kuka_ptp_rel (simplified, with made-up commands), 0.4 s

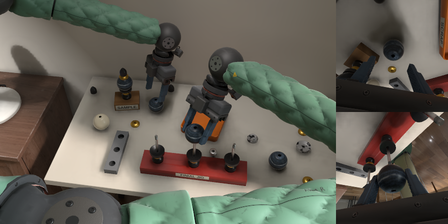R joints 84 68 -93 121 -67 87 -97, 553 -305 174, -42 26 -87, -53 -85 0, 55. L joints 96 7 -116 80 108 -80 28, 776 -116 86, -20 17 -97, -63 -78 0, 70. Torso joints 714. Base. Camera -78 -430 913, 67 21 -71, 28 -96 -2

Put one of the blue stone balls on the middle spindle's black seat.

R: PTP_REL {A1 -0.54, A2 -0.06, A3 -0.16, A4 -0.09, A5 -0.50, A6 -0.42, A7 -0.19}
R: GRIP(45.1)
